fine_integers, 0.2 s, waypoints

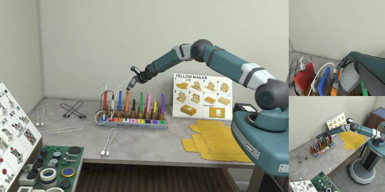R 557 -639 197, 59 -1 -81, -7 -100 -4, 2, tips 19 34 107, 18 57 109, 7 45 63. Base. Camera 563 747 707, -8 -93 -37, -99 5 10
55729,-63887,19697,-29685,1194,-9679,187,1863,3412,10703,1844,5720,10861,653,4479,6321,0,0,0

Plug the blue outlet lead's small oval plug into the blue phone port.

57818,-63802,19665,-29495,1266,-10161,0,2063,5862,8903,2344,3370,9061,651,4487,6398,4,0,-1
